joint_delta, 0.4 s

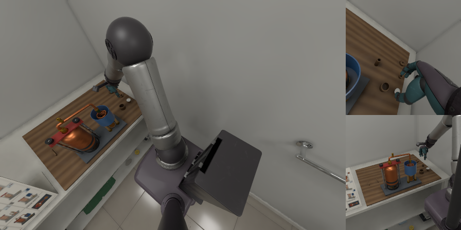R joints 24 30 12 103 -2 10 -8, 592 -106 950, 0 0 -100, 99 -10 0, 51, tips 15 14 125, 24 80 126, 6 80 125, -10 40 66, -21 39 59. Torso joints 678. Base. Camera -18 98 1548, 30 -42 -86, -81 -58 0

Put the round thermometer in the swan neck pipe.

R583677525443476392447499t500500500m500500500r500500500l500500500 B500500500
